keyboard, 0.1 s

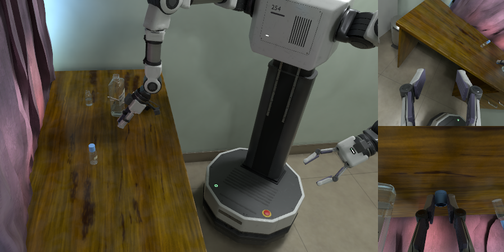R -207 859 1101, -55 82 -12, 21 -1 -98, 22. L 398 647 662, -82 55 -18, -46 -42 78, 57. Camera 906, 5 61 79, 100 -8 0

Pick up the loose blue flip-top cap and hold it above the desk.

R> d7 r11 s7 k1 e2 l3 x5 L> a18 w9 i1 e2 j1 x12
